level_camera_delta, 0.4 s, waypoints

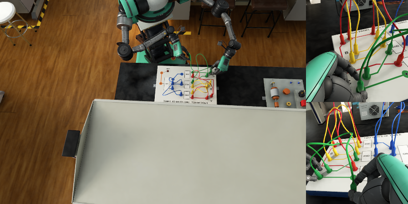R 140 1283 866, 71 68 -19, -26 0 -97, 1, tips 15 34 124, 16 56 125, 6 45 63, -10 43 56, -22 42 51. L 292 1330 782, -55 83 4, 10 2 100, 12, tips 16 -27 125, 15 -66 126, 7 -43 70, -10 -41 62, -22 -40 56. Base. Camera 1396, -8 92 39, 100 8 0

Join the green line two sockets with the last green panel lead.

R506489441510522521499t503517494i503483493m500500500r500500500l500500500 L534467492500490514499t500500500i500501499m499500504r500500503l501501503 B500500500
